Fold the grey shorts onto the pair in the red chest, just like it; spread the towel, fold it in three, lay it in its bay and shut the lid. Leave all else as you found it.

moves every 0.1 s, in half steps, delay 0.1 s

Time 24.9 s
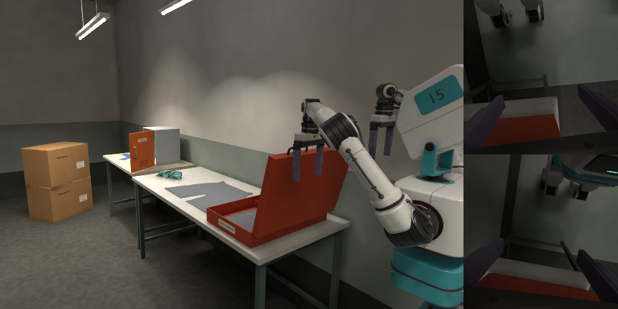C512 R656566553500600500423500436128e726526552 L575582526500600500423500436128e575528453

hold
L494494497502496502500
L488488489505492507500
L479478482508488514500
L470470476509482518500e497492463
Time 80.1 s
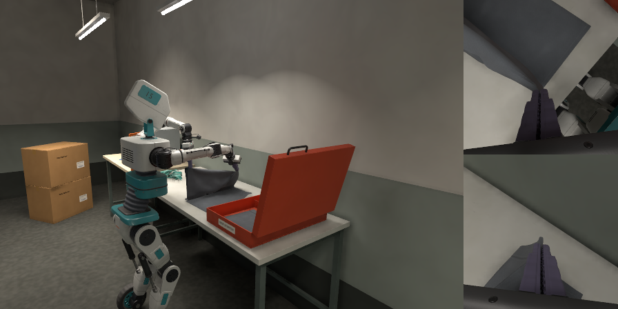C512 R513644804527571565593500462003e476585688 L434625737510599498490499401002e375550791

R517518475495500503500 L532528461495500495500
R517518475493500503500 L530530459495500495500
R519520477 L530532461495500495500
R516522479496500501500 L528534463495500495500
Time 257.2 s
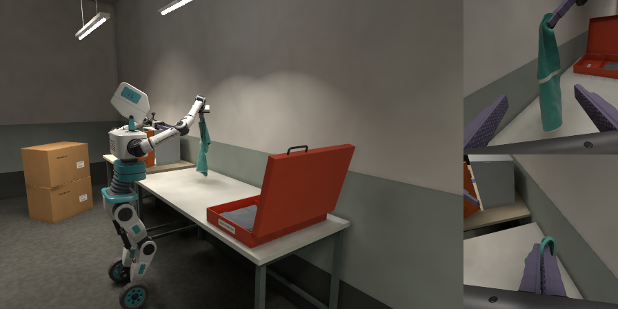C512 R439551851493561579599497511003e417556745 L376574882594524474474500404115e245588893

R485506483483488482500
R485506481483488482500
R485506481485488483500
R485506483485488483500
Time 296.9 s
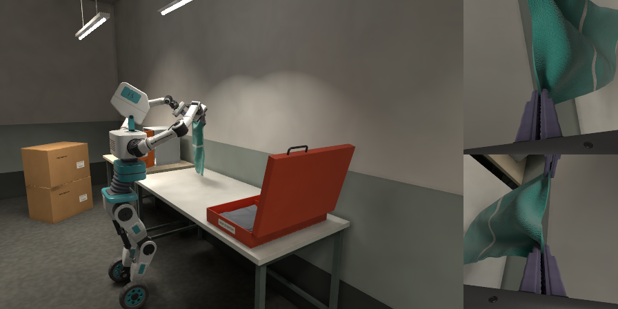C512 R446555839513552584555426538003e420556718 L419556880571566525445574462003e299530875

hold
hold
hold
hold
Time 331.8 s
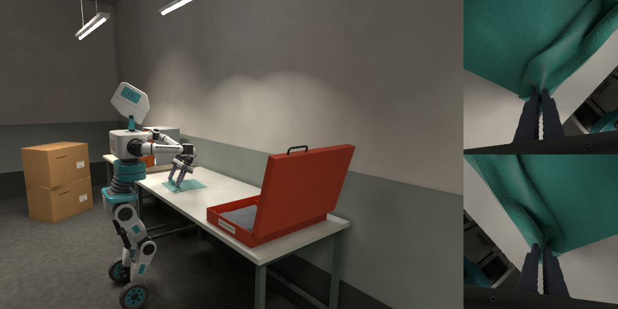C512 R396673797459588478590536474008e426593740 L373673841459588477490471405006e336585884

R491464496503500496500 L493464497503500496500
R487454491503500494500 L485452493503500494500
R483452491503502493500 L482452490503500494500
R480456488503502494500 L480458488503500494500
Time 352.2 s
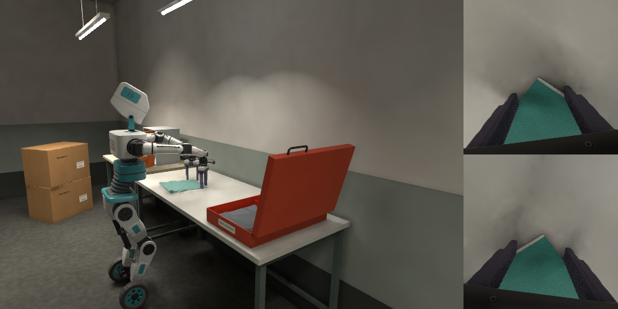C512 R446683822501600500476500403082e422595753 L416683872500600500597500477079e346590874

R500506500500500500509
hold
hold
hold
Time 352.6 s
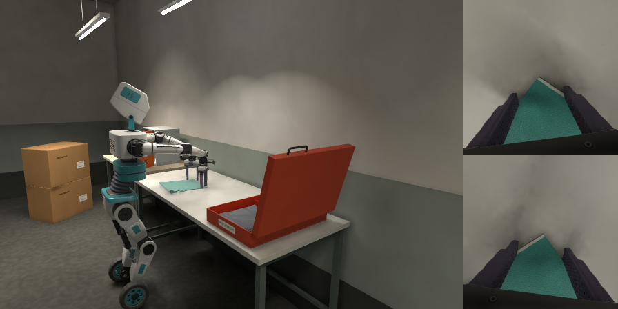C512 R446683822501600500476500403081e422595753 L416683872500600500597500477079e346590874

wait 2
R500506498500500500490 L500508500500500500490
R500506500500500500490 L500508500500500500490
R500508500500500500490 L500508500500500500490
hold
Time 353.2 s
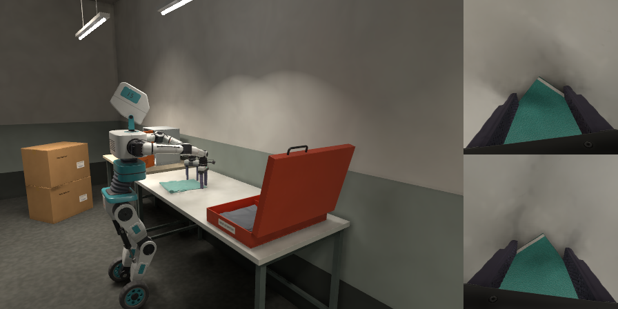C512 R446683822501600500476501403071e422595753 L416683872500600500597500477078e346590874

R500506500500502500493
L500508500502500502494
hold
L498508502500500500500
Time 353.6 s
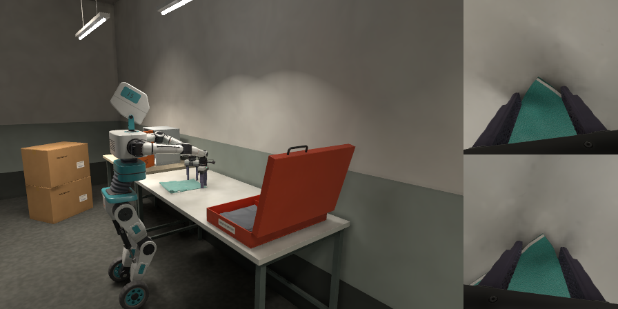C512 R446683822501600500475501403064e422595753 L417683871500600500597500477064e347590873

hold
hold
R500508498500500500490 L498508502502500502490
R500506498500500500490 L498508502502500502490
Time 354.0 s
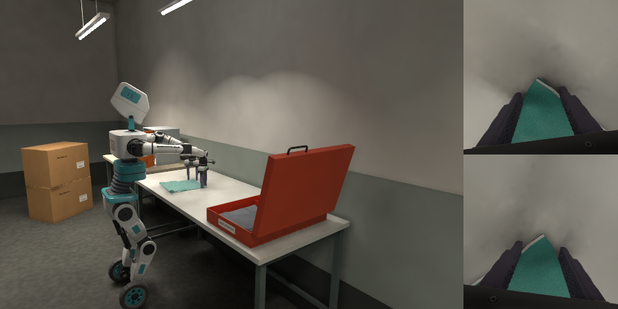C512 R446683822501600501475501403064e422595753 L417683871500600500597500477054e346590874

R500506498498500500490 L498508502500500500493
hold
R500508498500500500490
L498508502502500502504
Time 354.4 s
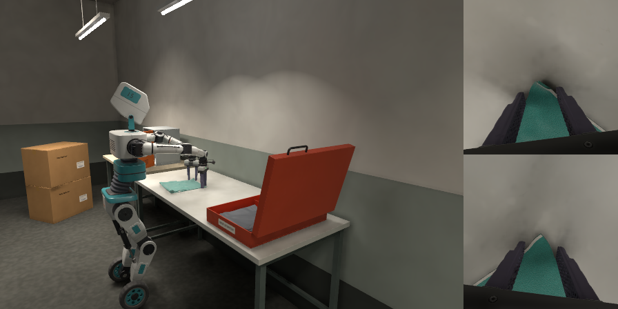C512 R446683822501600501476501403055e422595753 L417683871501600500597499477049e346590874

hold
hold
R500506498498500502504
hold
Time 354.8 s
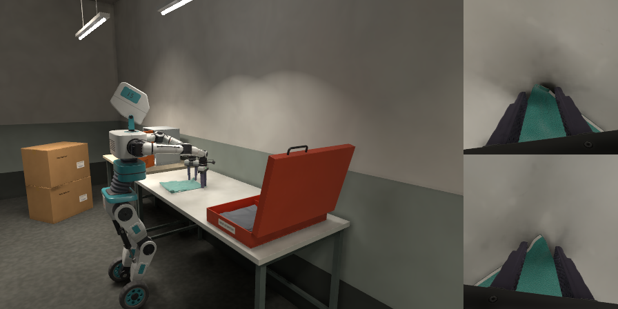C512 R446683822500600500476501403047e422595754 L417683871500600500597500477048e346590874

hold
hold
R500508498500500500490 L498508502500500500490
R500506498500500500490 L500508500500500500490
R500506498498500500490 L500508500500500502490
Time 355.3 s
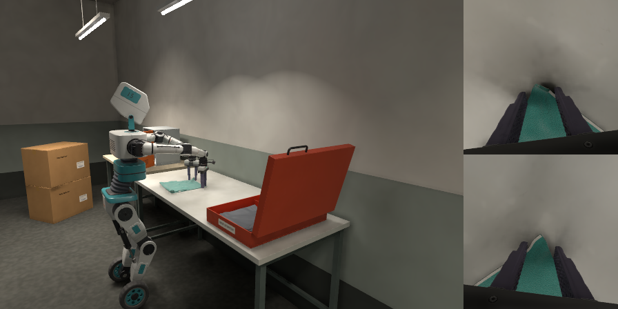C512 R446683822500600501476501403048e422595753 L417683871501600500597499477048e346590874

R500508498498500500490
R500506498500500500490
R503506496500502500495 L498508502502500500492
hold
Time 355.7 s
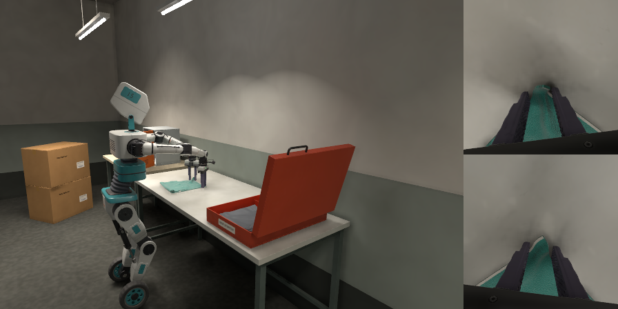C512 R445683822500600501476501403039e422595753 L417683871500600500597500477039e346590874

R503508496498500500500
hold
hold
hold
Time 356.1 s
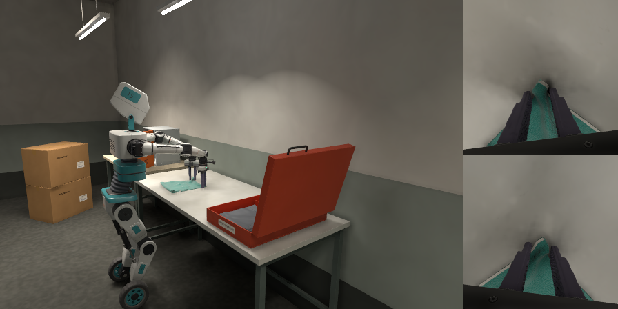C512 R445683822500600501476501403033e422595753 L417683871501600500597499477031e346590874

hold
R501506496498500500490 L498508502500500502490
R501506496498500500490 L498508502500500502490
R501508496498500500490 L498508502502500502493
R501508496498500500490
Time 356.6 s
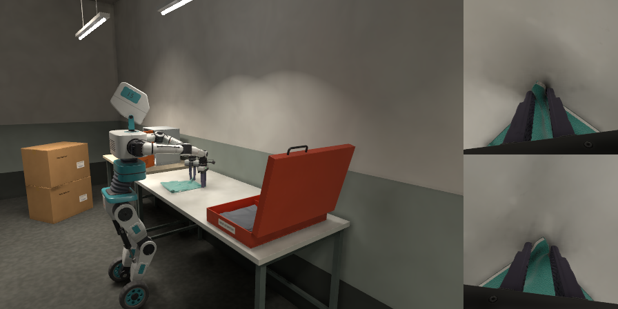C512 R445683822500600501476501403023e422595753 L417683871500600500597500477022e347590873

R503508496498500500492
L498508502500498500504
R501508496
hold
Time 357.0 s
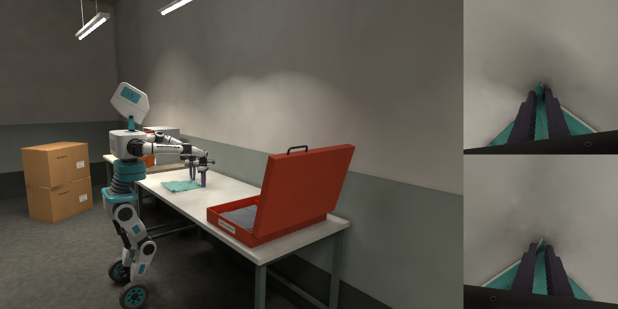C512 R445683822501600501476501403016e422595754 L417683871501600500598499478016e346590874

hold
R501506496498502500492 L497508504502502502492
R501506496498502500492 L497508504502502502492
R503508496 L498508502502500502492
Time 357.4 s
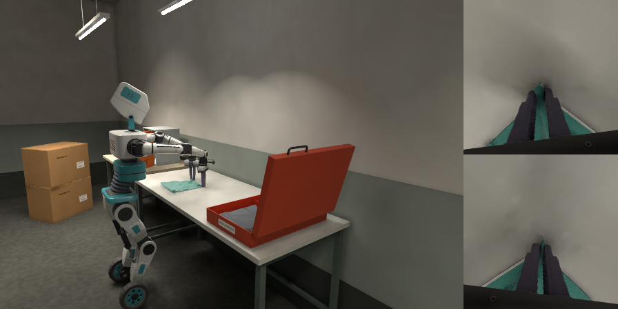C512 R445683823501600501475501403007e422595754 L417683871500600500597500477016e347590874

hold
hold
hold
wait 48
R498502498500500498500 L497504504502500498500
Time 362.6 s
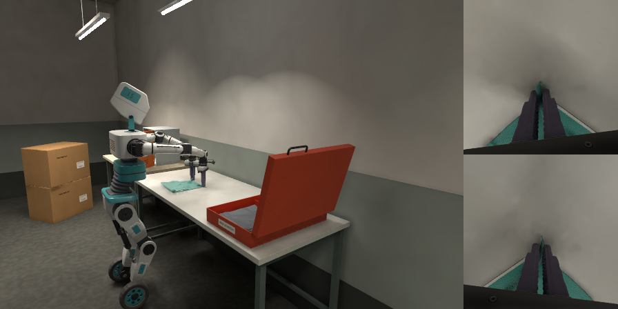C512 R445683823501600501475501403007e422595754 L417683871500600500597500477008e347590873

R496496499501500496500 L497498504503500496500
R494488501501500494500 L497490504505500495500
R491482502503500493500 L497482504505500493500
R489478502504500491500 L498478500506500491500
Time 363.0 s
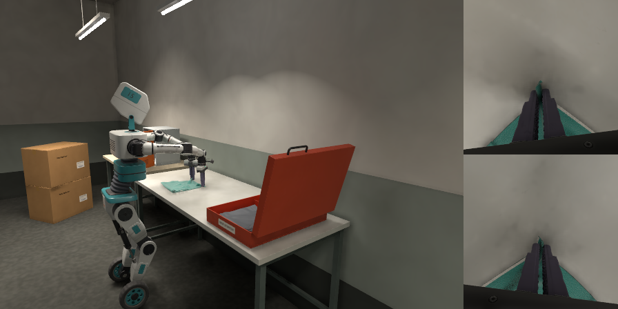C512 R444681823505600503476504403007e423593751 L417681871505600503597496477007e344586876

R487478502504500491500 L496478497506500491500
R490478500507500485500 L496478497509500485500
R492478500510500482500 L496478497510500482500
R490476498512500480495 L493478495510500480500
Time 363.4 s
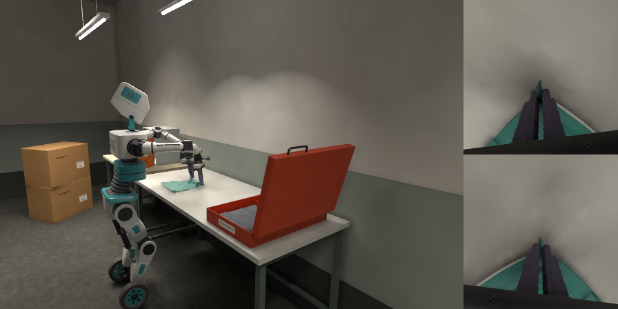C512 R442676823516598508476512404007e425588746 L416676870516598509596487476007e339578881

R491476496512500478500e505468474 L491478496512500478500e469470523
R491476494512500478500 L489476494512500478500e466482526
R489478494510500480500 L489476492510500478500e469490525
R491482494507500483500 L491480492510500482500
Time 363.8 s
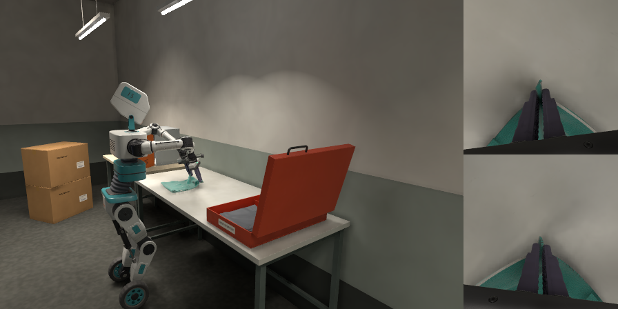C512 R439670822533593517479525405004e426581741 L414671869533593518593472475007e332573886

R493488495507500487500 L493488495506500489500
R496494497 L496494497503500494500
hold
R502500500500500500500
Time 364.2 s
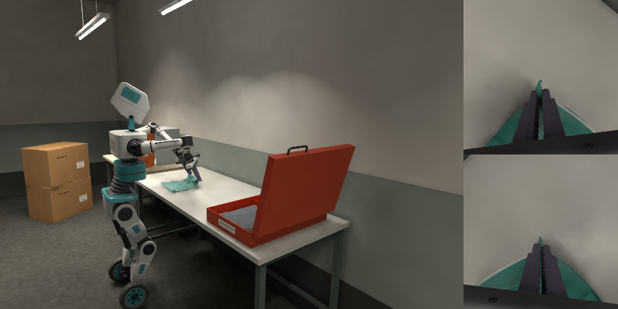C512 R438669821538590520481529406004e426580739 L413669868538590521591468474007e331571887

hold
R500500500
L500500500
R498500500
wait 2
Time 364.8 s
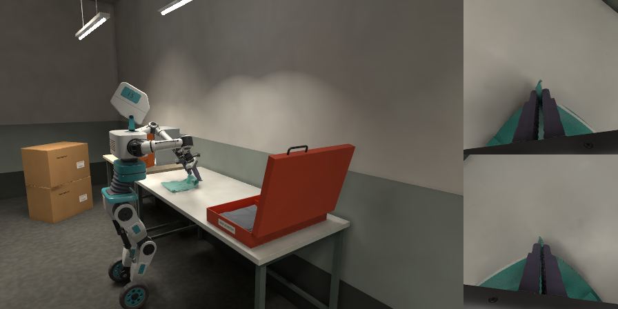C512 R438669821538590520481529406004e426580739 L413669868538590521591468474007e331571887

hold
B496500500
R500500500502500498500 B485500500
B470500500
B457500500
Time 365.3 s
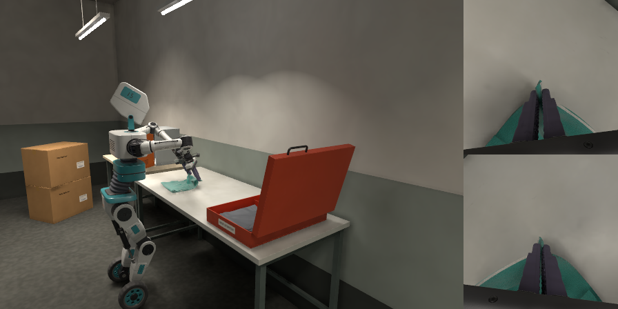C512 R435669819538590520481529406004e420580735 L410669866537590521591468474007e325571883

B449500500
B446500500
B450500500
B460500500
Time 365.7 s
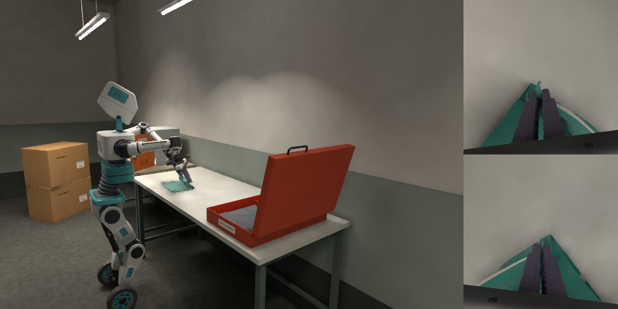C512 R415669807539590521481530406004e401580723 L390669853538590521591468474007e306571871

B474500500
B489500500
hold
hold
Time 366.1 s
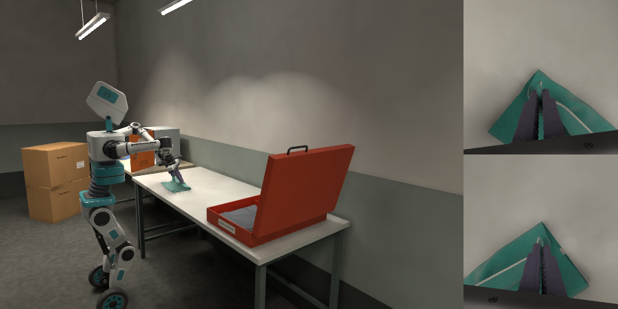C512 R407669801539590521481530406004e395580719 L381669848538590521591468474007e300571867

hold
hold
hold
hold
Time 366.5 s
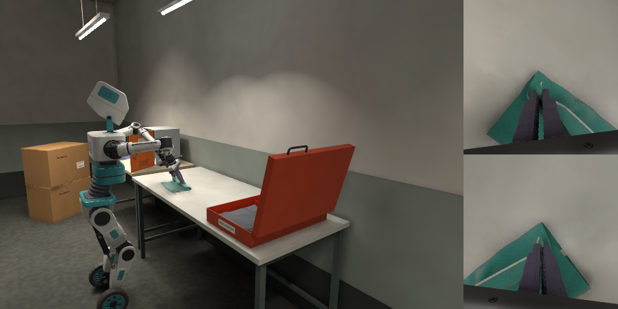C512 R407669801539590521481530406004e395580719 L382669848538590521591468474007e300571867

R498502500503500496500 L498502500503500496500
R496504497506500491500 L496504499506500491500e492516511
R495506495507500487500 L496506497507500487500
R493508495509500483500 L496506497507500483500e489526514
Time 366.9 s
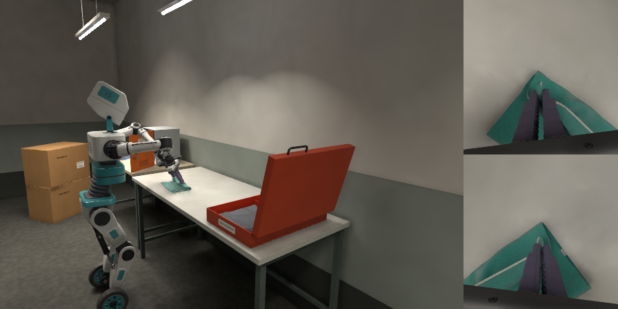C512 R407669801543588523482533407004e395581719 L381670848542588524590465473007e299574869

R493508497510500482500 L494508497510500482500e486536518
R493508497509500483500 L494508497510500482500e487540516
R491508496509500483500 L497506495509500483500e484546517
R491506494510500482500 L496506497509500483500e485548515
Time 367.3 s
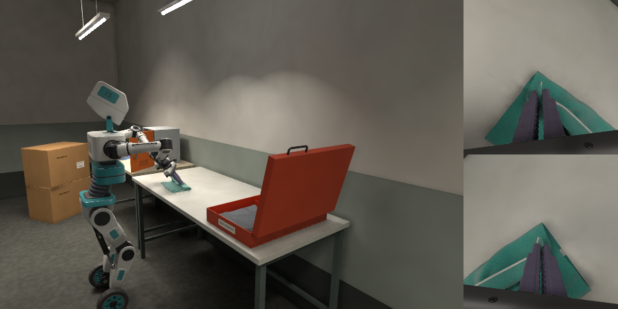C512 R405671800553580529487541410004e396584719 L380671847553579529584455470007e296583872

R491506496510498482500e502530500 L494506497510500482500
R493506497509500483500 L494506497510500482500
R495504495509500487500e500538498 L496504497507500485495e484546507
R494504497506500491500 L496504497506500491500
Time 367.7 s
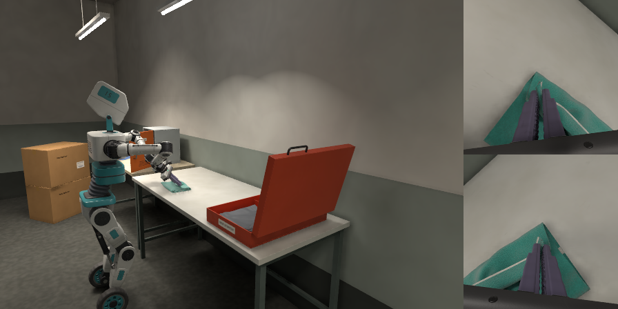C512 R403672799563570534493549413004e396591719 L380672846563570535577447466007e293592874

R498502500503500494500
L500500498500502498500
hold
hold
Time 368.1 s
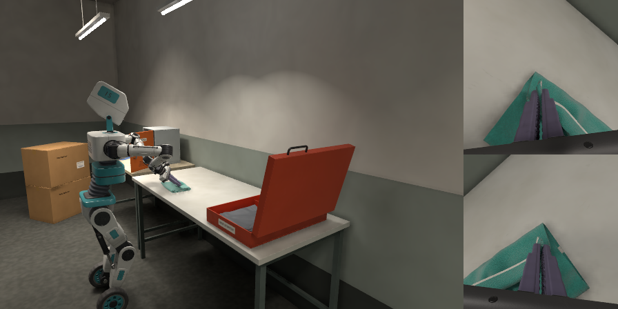C512 R403673799565567536495551414004e396593719 L379673846565567535576445465005e292594874

L500500500
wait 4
R502500500
hold
hold
hold
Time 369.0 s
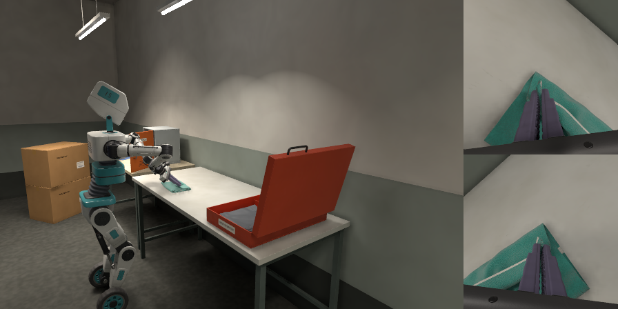C512 R403673799565567535495551414004e396593719 L379673846565567535576445465005e292593874

R500498500
R500498500500500500510 L500500500500500500510
R500500500500500500505 L500500500500500500504
R500500500500500500517 L500500500500500500516
R498500500 L498500500
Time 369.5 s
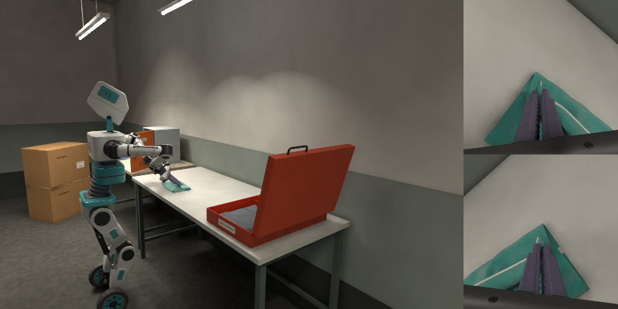C512 R403673799565567535495550414009e396592719 L379673846565567535576445465011e292593874

R496498497500500502526 L496498499500500502523
R495498495 L494498499
R495500495500500502510 L494498497500500502518
R491500494497500506500 L491500496497500506500
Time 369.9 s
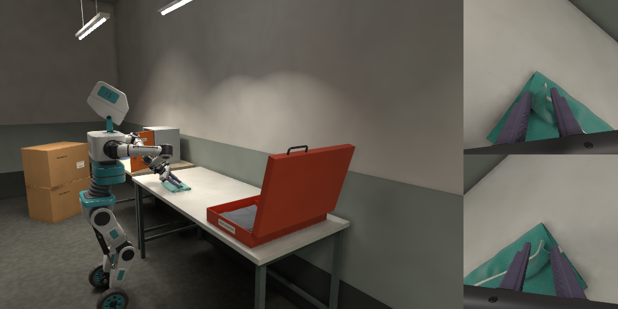C512 R402672798564568535494550414045e396592718 L378672846564568535577446465045e292593874

R484498489494500511505 L479498492494500511504
R473496481491500517500 L463496483491500517500
R464496475488500520503 L451494478490500520504
R461494472488500522500e501474484 L449494478488498522500e495488505
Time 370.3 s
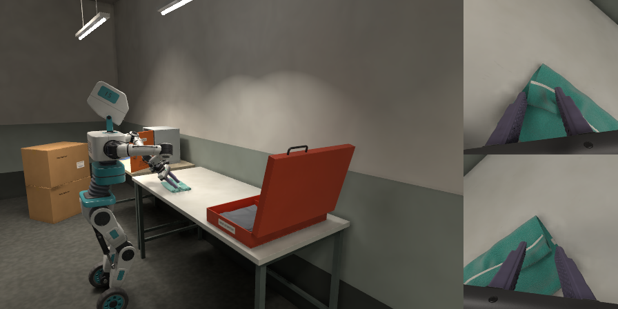C512 R397672794556577530489543410053e396589716 L370672843556577531583453468053e290590876

R459492472487500524503e500482492 L452492476487498524503e489472504
R457488471487500526500e501474482 L451488478487500526500e491464502
R462482474487500526500 L459482482487500524500e489466504
R474474485487500524500 L474476487487500524500
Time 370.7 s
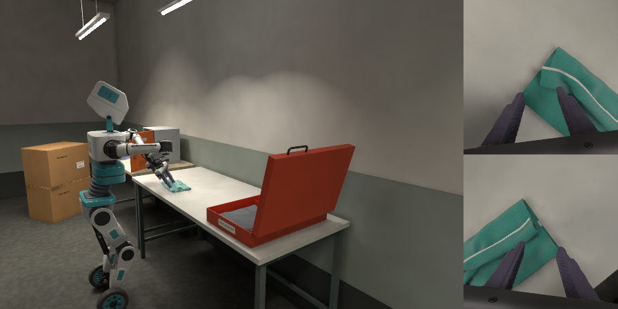C512 R387669788540589522482531407056e396583712 L360669838540589523590466473056e287583877

R489464494488500520497 L489464494488500522496
R498450498490500518500 L498450498490500518500
R504446501493500515496 L504446501491500515495
R506454503494500511500 L508452502494500511500
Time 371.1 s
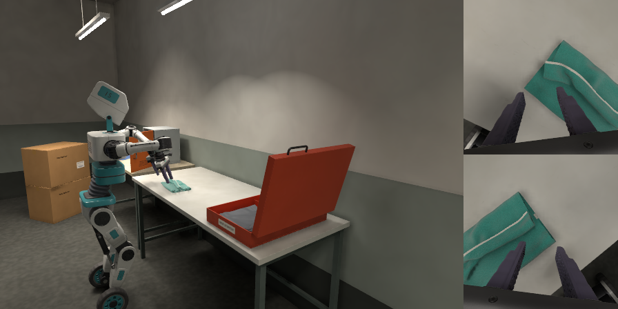C512 R386658787527595515478522405052e396577709 L359659837527595515594477475051e287577876

R506470503495500507500 L505468505497500507500
R504486503
hold
L500500500
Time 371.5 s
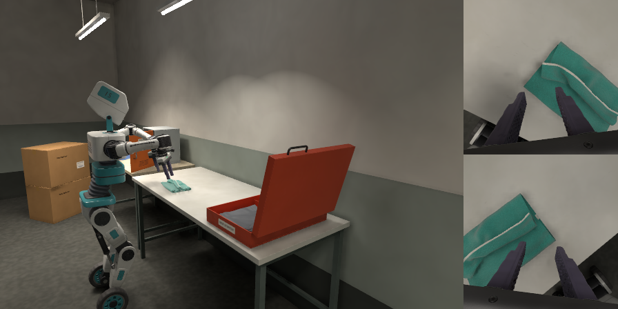C512 R387654788524596513478519404052e396576709 L360654838524596513595480475051e287575876

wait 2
R506502501498492502497 L504502503500508502500
R510502500495484503495 L509502506499518506495
R514502501495476505500 L512502511500526508500
R518502501493470507497 L512502511500530510493e505496497
